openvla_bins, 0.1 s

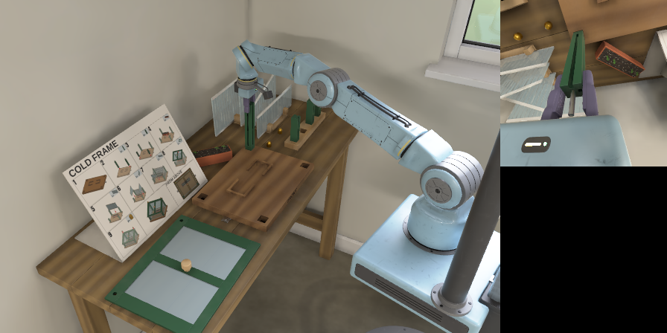R -9 -200 1627, 1 80 61, -50 53 -69, 25. Base. Camera 1018, -1 -80 -60

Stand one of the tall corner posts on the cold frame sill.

128 131 130 128 128 128 0 128 128 128
